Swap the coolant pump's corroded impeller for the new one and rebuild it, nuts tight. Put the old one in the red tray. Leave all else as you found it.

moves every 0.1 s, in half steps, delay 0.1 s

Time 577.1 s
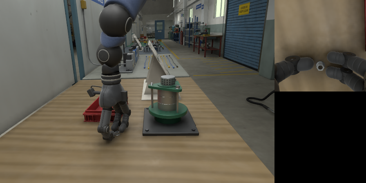C518 R479587395500600500535500594022t500477658i515521659m485521659e540416436

hold
R503496499
hold
hold
Rt500505500i500495500m500495500
hold
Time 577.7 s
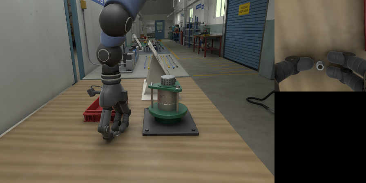C518 R479587395500600500535500594023t500477658i515522660m485522660e540416436

R502496501t500505500i500495500m500495500
Rt500503500i500495500m500495500
Rt500503500i500495500m500495500
Rt500503500i500495500m500495500
Rt500499500i500495500m500501500
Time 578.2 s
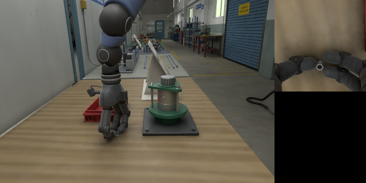C518 R479587395500600500535500594010t500482659i515514660m485515660e540416436

Ri500495500m500500499
Rt500501499i500500499m500498499
Rt500504498i500500499m500496499
Rt500506497i500499498m500495498
Ri500498499
